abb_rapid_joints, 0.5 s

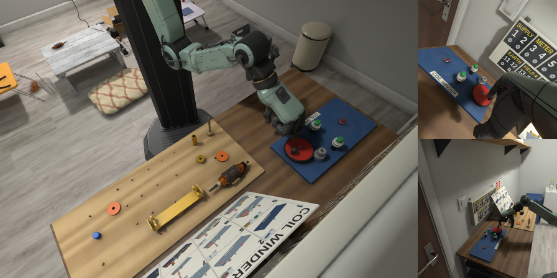R joints -33 13 110 0 -84 0, 548 321 92, 3 2 -100, 85 53 4, 50, tips 20 9 149, 20 103 150, 8 53 90, -13 49 79. Torso joints 697. Base. Camera 902 35 673, -54 9 -84, 23 97 -5
MoveAbsJ [-32.6,12.9,110.0,-0.3,-83.5,0.3], vmax, fine, tool0;
g_MoveTo 49.7;
Set_thumb [19.5,9.1,149.0];
Set_index [19.6,103.1,150.3];
Set_middle [7.5,52.7,89.7];
Set_ring [-13.4,48.5,79.2];
Set_torso [697.2];
Set_base [0.0,0.0,0.0];

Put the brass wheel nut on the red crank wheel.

MoveAbsJ [-17.4,7.3,117.2,8.9,-87.3,-12.2], vmax, fine, tool0;
g_MoveTo 23.1;
Set_thumb [19.5,26.8,149.0];
Set_index [19.6,82.4,150.3];
Set_middle [7.7,52.7,90.2];
Set_ring [-13.4,48.8,79.2];
Set_base [0.1,0.0,0.0];
